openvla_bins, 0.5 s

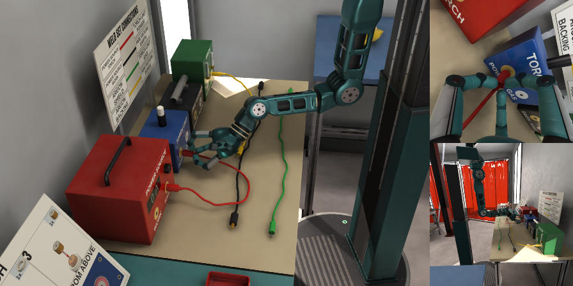R -68 30 1396, -84 29 46, -9 -90 42, 16, tips 0 -16 136, 13 8 136, -15 9 136. Base. Camera 943, -5 -78 -62

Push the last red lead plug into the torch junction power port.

114 126 131 128 128 128 0 128 132 126 125 126 126 132 125 126 128 128 128
